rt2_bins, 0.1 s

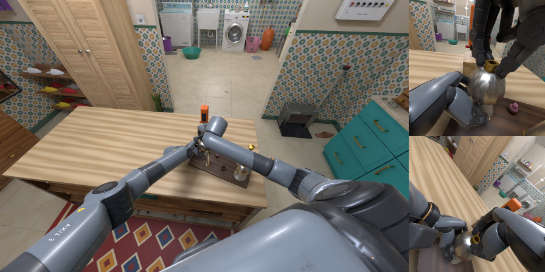R 580 -204 137, 0 0 -100, 100 0 0, 17, tips 15 29 123, 25 64 124, 6 62 123, -14 43 56. L 583 -197 28, -24 -64 -73, -95 29 6, 25, tips 20 -18 124, 26 -75 125, 6 -44 70, -13 -41 62. Base. Camera 117 -27 739, 61 -24 -75, -37 -93 0

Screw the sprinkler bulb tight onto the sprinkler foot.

0 128 128 128 128 127 168 207 128 128 128 128 128 128 128 129 128 128 128 129 128 128 128 128 128 128 228 128 128 128 128 128 128 128 128 128 128 128 128 128 128 128
